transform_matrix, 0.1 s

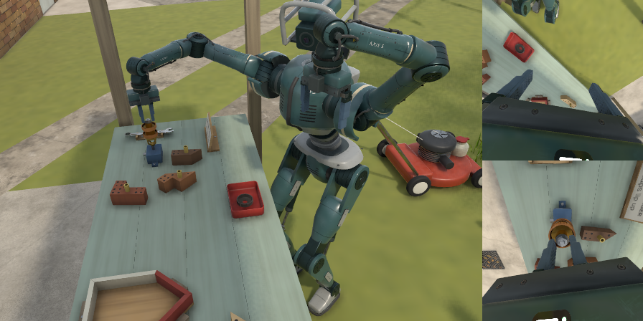R 505 -411 188, 0 0 -100, -95 33 0, 27. L 355 311 434, 0 0 -100, 0 100 0, 110. Base. Camera 1053 874 919, -50 -65 -57, -77 63 -4
right matrix: -0.325 -0.946 0.004 0.505 -0.946 0.325 -0.003 -0.411 0.001 -0.004 -1.000 0.188; gripper: 0.027
left matrix: -1.000 0.000 0.000 0.355 0.000 1.000 -0.001 0.311 0.000 -0.001 -1.000 0.434; gripper: 0.110
base: 0.000 0.000 0.000

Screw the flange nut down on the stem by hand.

right matrix: 0.127 -0.992 0.005 0.505 -0.992 -0.127 0.000 -0.411 0.001 -0.005 -1.000 0.188
left matrix: -1.000 0.000 0.000 0.355 0.000 1.000 0.000 0.311 0.000 0.000 -1.000 0.434
